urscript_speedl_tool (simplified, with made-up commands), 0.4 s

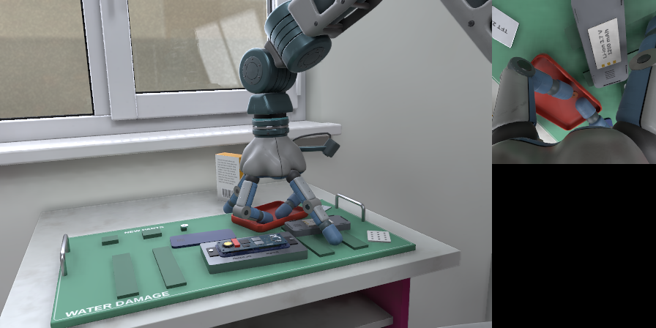R 41 245 643, 2 100 -3, -75 -1 -66, 13, tips 0 -15 128, 123 0 140, 0 16 128, -123 0 139. Camera 246, -1 20 98, 100 3 0

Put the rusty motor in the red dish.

speedl(in_tool([0.000, 0.000, -0.029, 0.00, 0.00, 0.00]), a=5)
rq_move(234)
set_thumb([0.000, 0.000, 0.000])
set_index([0.000, 0.000, 0.000])
set_middle([0.000, 0.000, 0.000])
set_ring([0.000, 0.000, 0.000])
